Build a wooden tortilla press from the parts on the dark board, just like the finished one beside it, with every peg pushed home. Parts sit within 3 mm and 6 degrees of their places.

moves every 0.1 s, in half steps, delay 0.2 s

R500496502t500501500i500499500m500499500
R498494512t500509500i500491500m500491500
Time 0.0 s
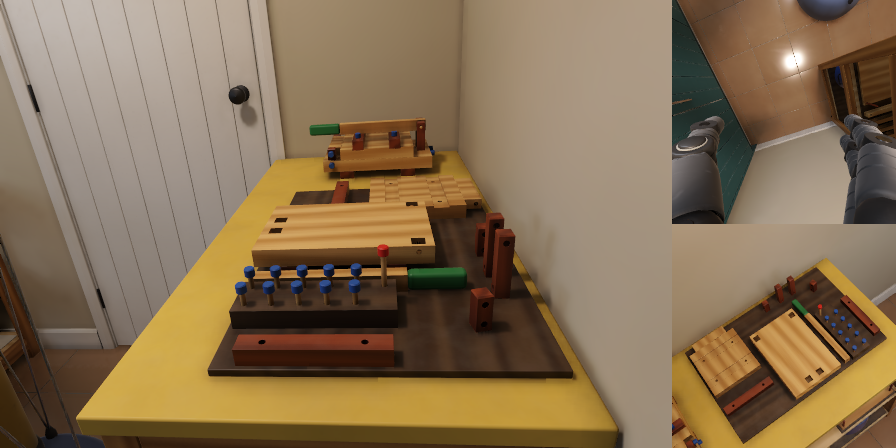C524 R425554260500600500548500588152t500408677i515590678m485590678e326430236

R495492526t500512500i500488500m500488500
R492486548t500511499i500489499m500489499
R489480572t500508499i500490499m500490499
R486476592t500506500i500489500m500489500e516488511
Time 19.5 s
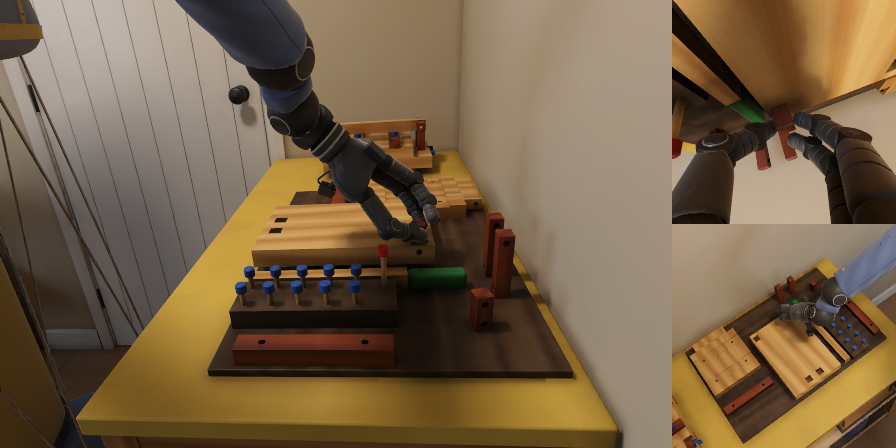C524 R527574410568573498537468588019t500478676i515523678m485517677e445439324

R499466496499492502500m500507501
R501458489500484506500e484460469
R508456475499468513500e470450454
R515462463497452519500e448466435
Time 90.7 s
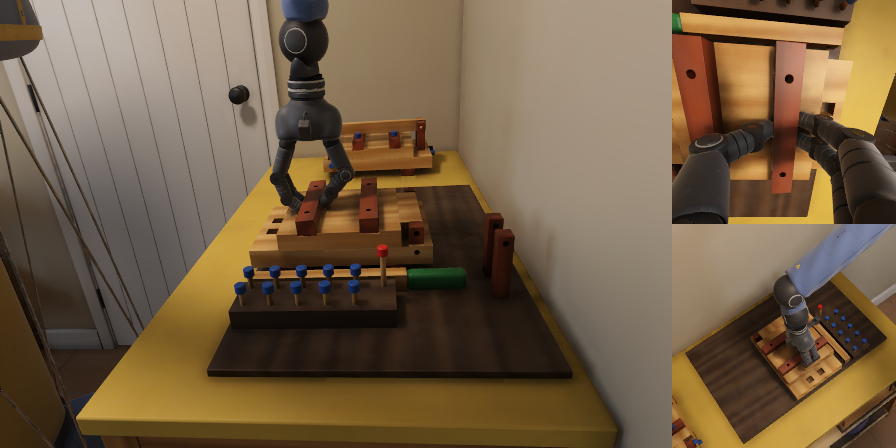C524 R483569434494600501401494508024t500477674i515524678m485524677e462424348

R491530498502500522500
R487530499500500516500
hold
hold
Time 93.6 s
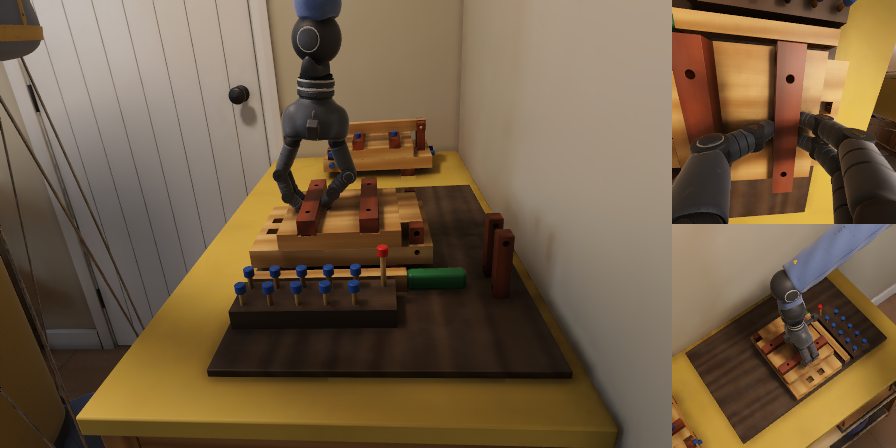C524 R484569434491600502401491508024t500478675i515524678m485525678e462424347

hold
R497496503499500498500
hold
hold
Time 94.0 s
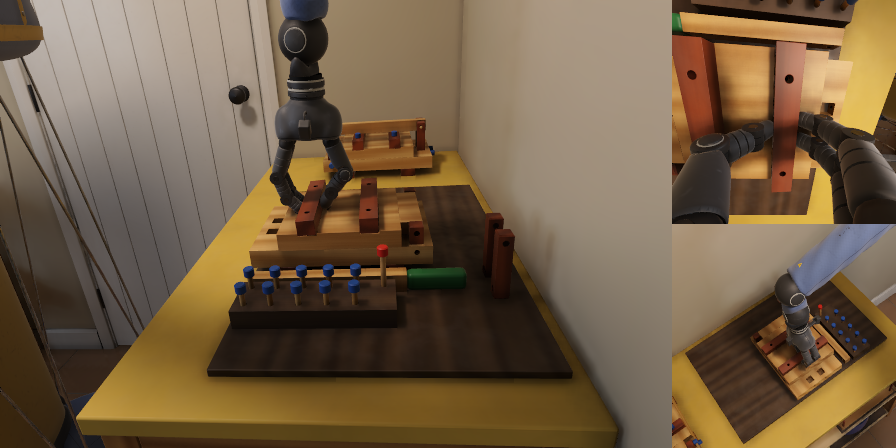C524 R483569434496600502400496508024t500477675i515524678m485524678e461424346

hold
hold
Rt500521491i500484494m500484494
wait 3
R499498502t500516494i500488496m500488496
Rt500505498i500496499m500496499
Rt500499500i500501500m500501500
Rt500498500i500502500m500502500
Rt500497500i500503500m500503500
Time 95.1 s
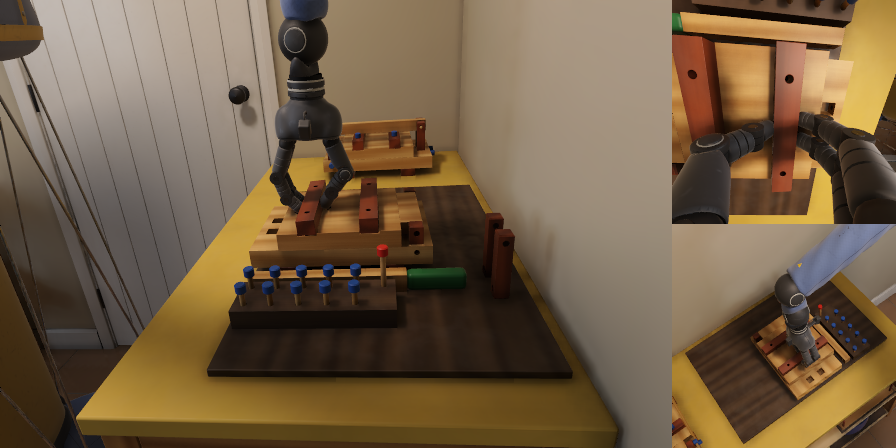C524 R483569434496600502400496508027t500476675i515525678m485526678e461424346

Rt500497500i500503500m500503500
hold
Ri500502500
hold
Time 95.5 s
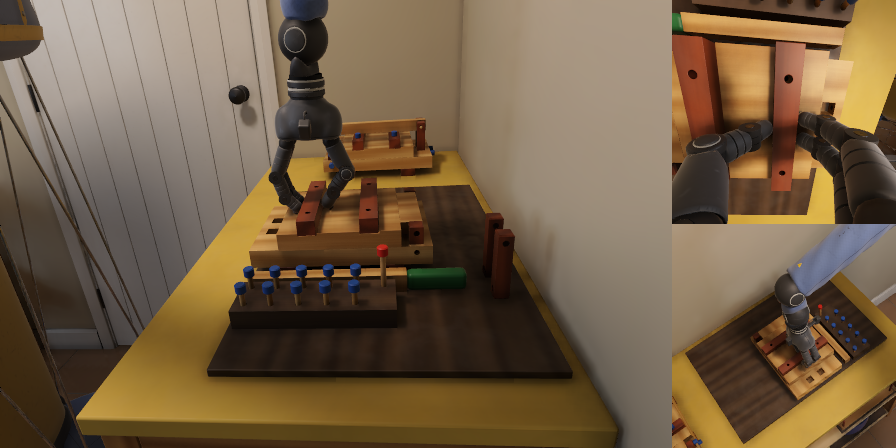C524 R483569434496600502400496508034t500472675i515529678m485529678e461424346

hold
R496494501t500499501i500498500m500498500
R498488501t500502500i500495499m500496499
R506474498t500507498i500492498m500493498
R515462494499504498500t500499501i500501500m500501500
R538456486501508496500m500502501e495470487
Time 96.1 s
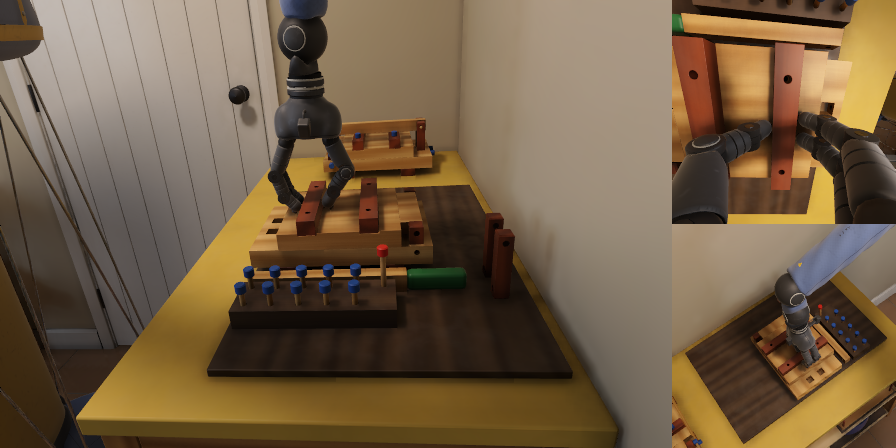C524 R484566434496600502400496508028t500475675i515525677m485525677e461423345

R562458476500510494500t500495502i500503501e495472487
R587470467500514492500e495484489
R603482461500516492500t500499500
R611492457499516490500
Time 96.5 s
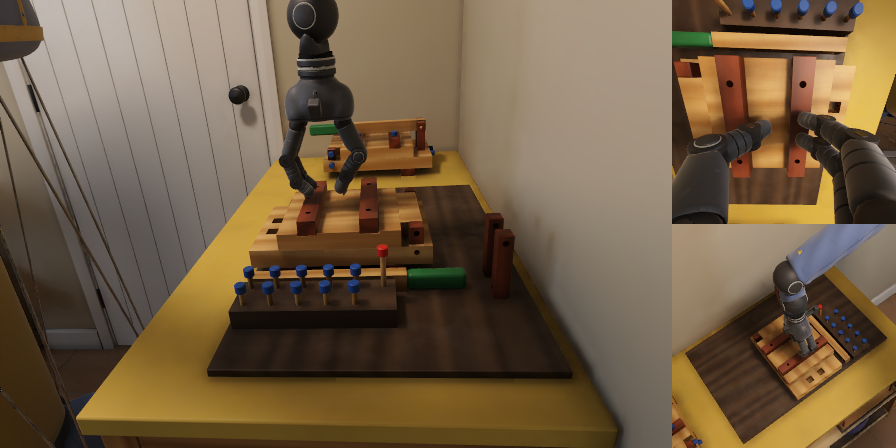C524 R494559430499600502401499514033t500471677i515528678m485527678e460417342

R609496457499516490500
R611498459499518490500e505506511
R613498458499518488500e511506520
R609498459499516488500
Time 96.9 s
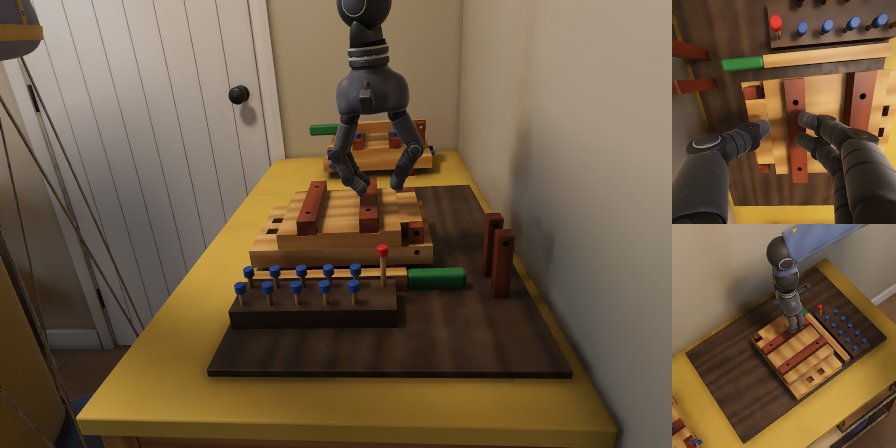C524 R518558421505600502404505526034t500471677i515528678m485527678e460418343

R609500457499516488500
R602506461499516488500
R587512467497514488500
R560514478498510492500
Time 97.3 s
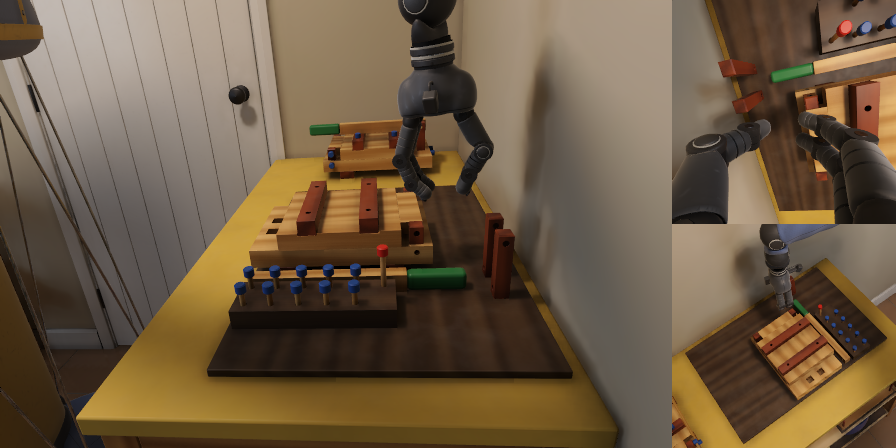C524 R543559411512599501408511538034t500471677i515528678m485527678e462420347

R536508487498508494500
R515502496
hold
hold
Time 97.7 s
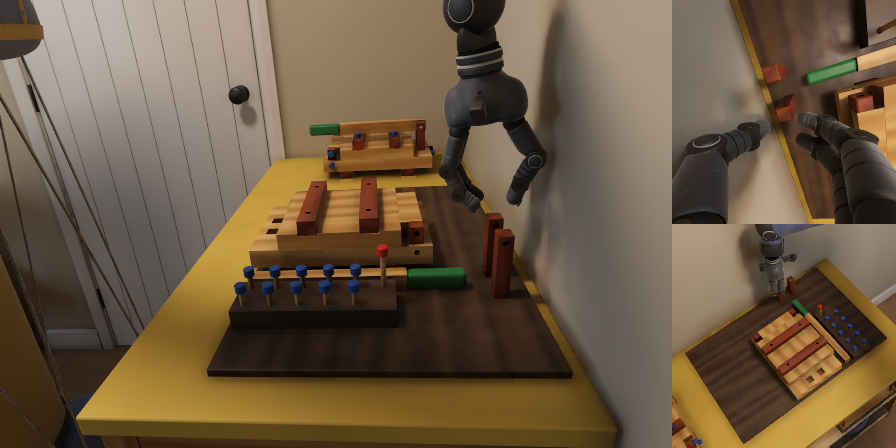C524 R554562406516599499412515544033t500472677i515528678m485527678e464423351

hold
Rt500498500
hold
Rt500497500
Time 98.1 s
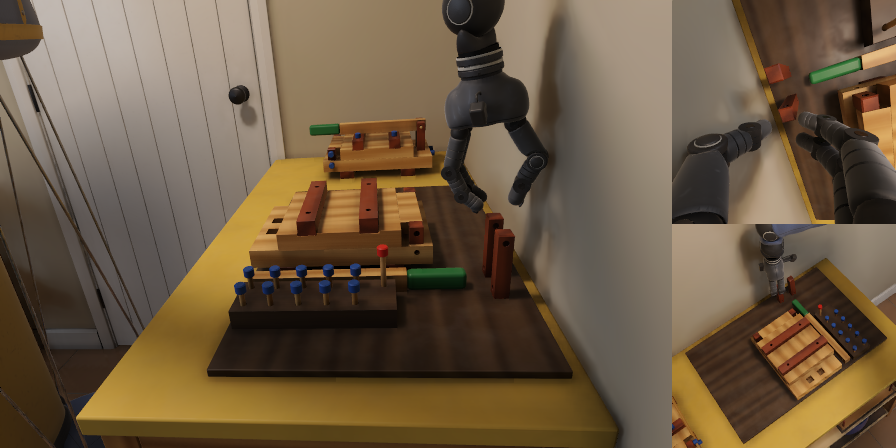C524 R555562406518598498412517545032t500473676i515528678m485527678e464423351

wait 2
R499506502
R499516502t500496501e509512520
R501528502
R501532504501500504500t500498500
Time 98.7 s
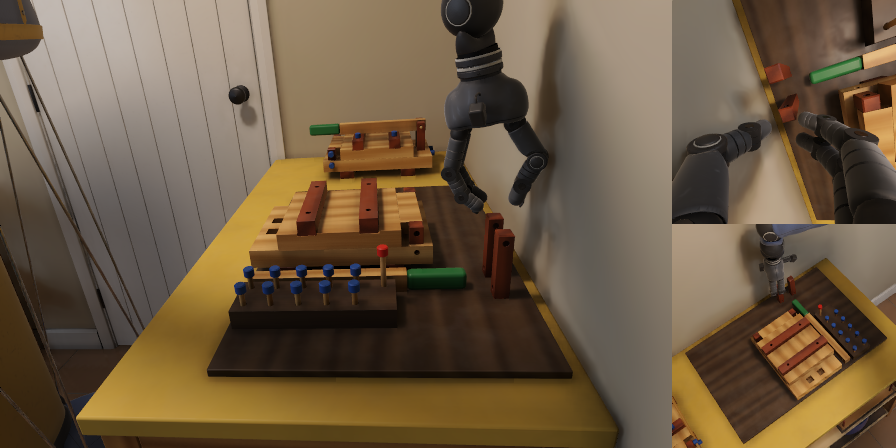C524 R555563406518598498412517545034t500471677i515528678m485527678e464424351

R501526502
R501518502
hold
hold
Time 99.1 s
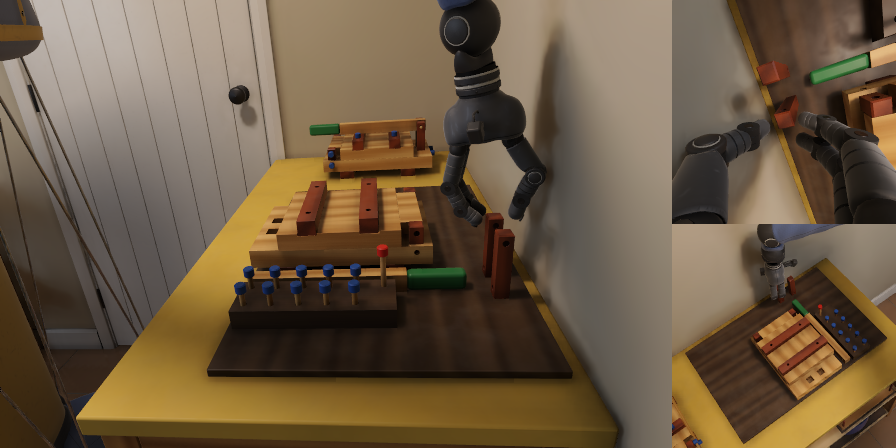C524 R555569407518598498413517545034t500471677i515528678m485527678e464427353

hold
Rt500499500
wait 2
R500502500t500508500i500491500m500491500
R500502500500498506500t500512500i500488500m500488500
R499502502t500505500i500496500m500496500
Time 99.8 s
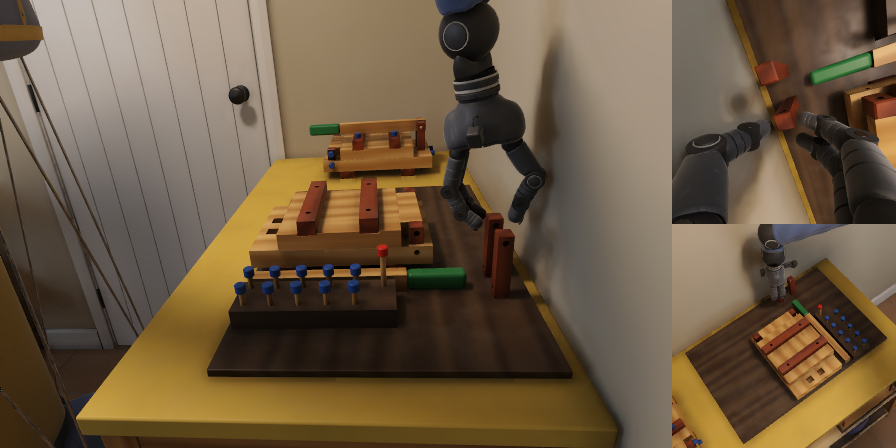C524 R555569407519598498413518545030t500473677i515526678m485526678e464427353

Rt500506498i500495498m500495498
Rt500513495i500489496m500490496
Rt500521491i500482493m500483494
Ri500481493m500486495
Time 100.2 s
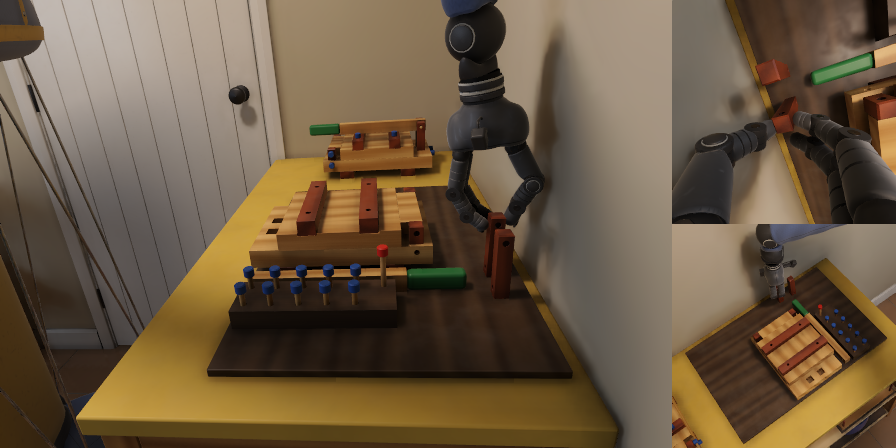C524 R555570407516599498412515545013t500482675i515520678m485516677e465428354

Rt500517493i500478492m500491497
Rt500515494i500475491
R497494503t500513495
R496484501t500511495i500479492m500500501
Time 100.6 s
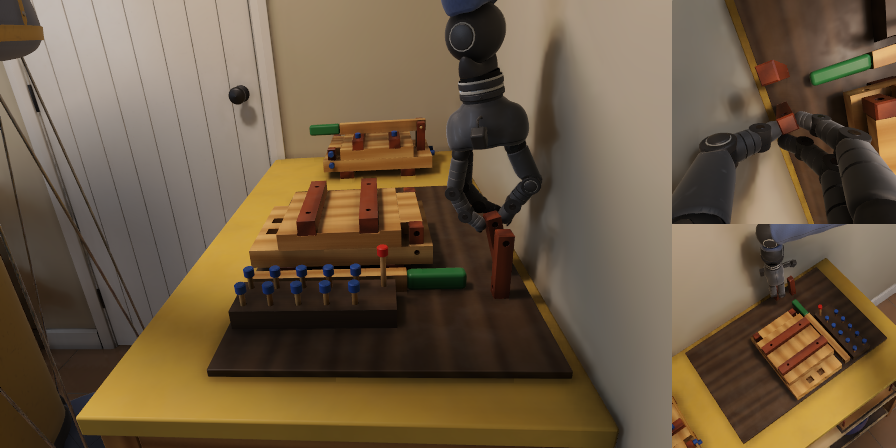C524 R555570407516599498412515545002t500487674i515522679m485502672e465428354

R496470501t500509496i500481493m500502501
R494446502t500507497i500482493m500503501
R491422504t500506498i500483494m500504502
R483398505t500505499i500484495m500504502
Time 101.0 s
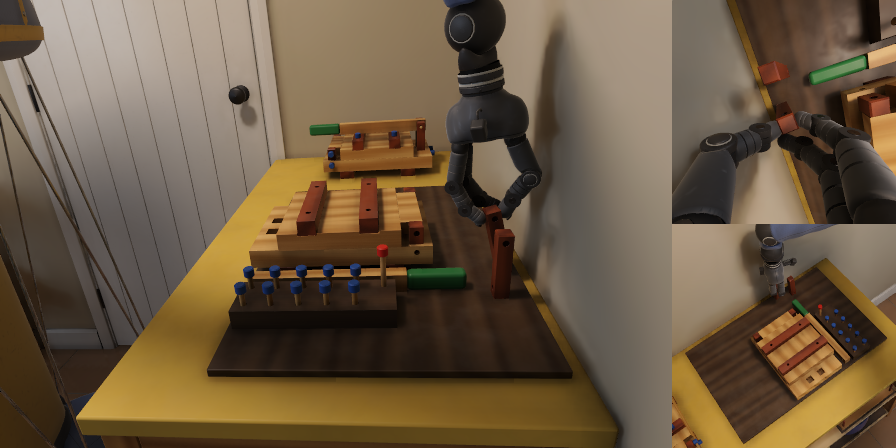C524 R555564407516599498412515545004t500486675i515522679m485503673e464424352

R473392509499502502500i500482493e493440479
R454402514i500485495
R431428522499502504500t500506497i500487495m500502500
R406460528500502506500t500505498i500488496m500503501
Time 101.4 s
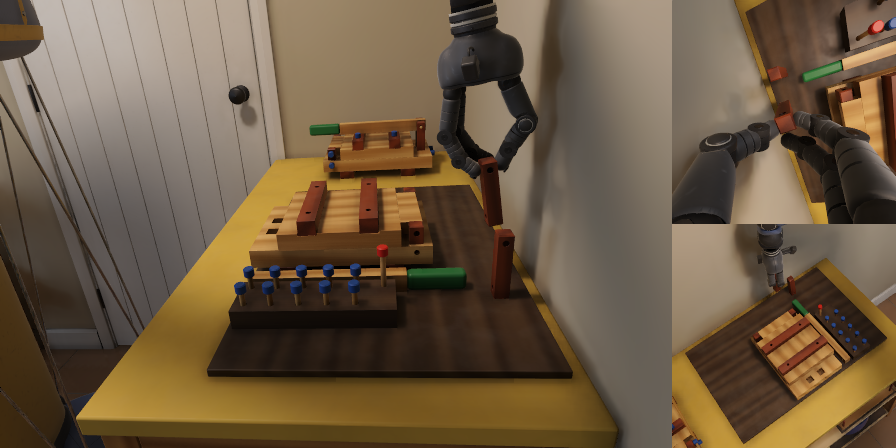C524 R549543408516599498412515545007t500484676i515520679m485507675e461411345

R387482535t500504498i500489496m500503501e485492473
R376496538500502506500t500506498i500486495m500501501e485494475
R371498537500502506500m500499500e489498482
R372498539500502506500t500508497i500485494m500498499
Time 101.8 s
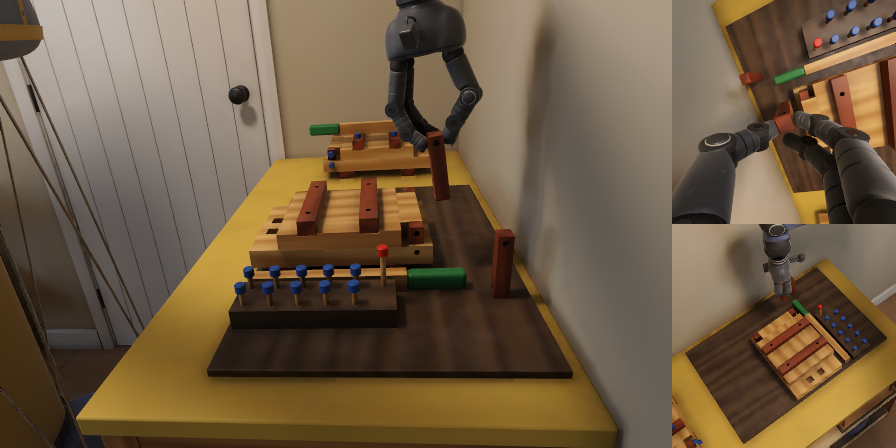C524 R527538415514599498412513546009t500483676i515520679m485510676e457408338

R370500540500502506500t500509497m500498499
R370500540498502507500i500485495
R372500539500502506500e500502500
R374500541500502506500
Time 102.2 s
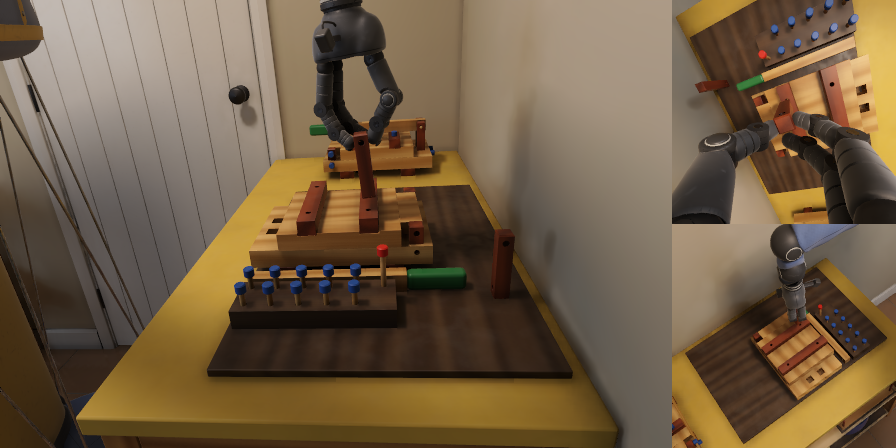C524 R500538423511599496413511548008t500483676i515519679m485508675e455408335

R376506538500502506500t500507497i500487495
R389526535500502506500t500506498m500501501
R412544527e514534521
R439560520499500504500
